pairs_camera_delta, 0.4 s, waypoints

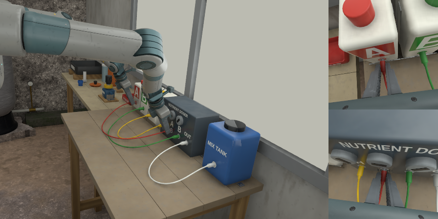R 11 97 1282, 25 71 66, 48 50 -72, 13. L -193 -47 1617, 26 75 61, 47 45 -76, 13. Base. Camera 591, 9 -94 -34

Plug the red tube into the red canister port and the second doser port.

R: position x=+24 y=-4 z=+10 rotation rx=-5.0 ry=+1.9 rz=-5.2 grip=-13 | L: position x=+19 y=-6 z=+15 rotation rx=-5.0 ry=+1.3 rz=-5.2 grip=-13 | base forward=-1 left=+0 turn_left=+0.0
